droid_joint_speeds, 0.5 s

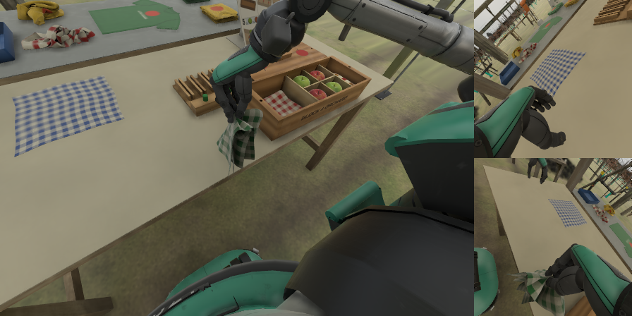R joints 90 84 -70 135 98 -70 13, 368 -201 190, -17 -1 -99, 76 64 -14, 0, tips 14 36 125, 22 49 125, 3 49 125, -12 47 122, -27 48 109. L joints 73 76 -63 110 76 -59 16, 526 304 129, -1 0 -100, -95 31 1, 56, tips 15 -11 125, 21 -83 126, 4 -82 126, -12 -83 122, -28 -85 109. Torso joints 235. Base. Head -31 49. Camera 123 -41 455, 46 -34 -82, -52 -85 7

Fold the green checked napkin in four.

[0.06, 0.54, -0.01, 0.15, 0.06, -0.14, 0.12, 1.00, 0.000, 0.000, 0.000, 0.000, 0.000, 0.000, 0.000, 0.000, 0.000, 0.000, 0.000, 0.000, 0.000, 0.000, 0.000, 0.00, 0.00, 0.00, 0.00, 0.00, 0.00, 0.00, 0.41, 0.000, 0.000, 0.000, 0.000, 0.000, 0.000, 0.000, 0.000, 0.000, 0.000, 0.000, 0.000, 0.000, 0.000, 0.000, -0.001, 0.000, 0.000, 0.000, 0.00, 0.00]
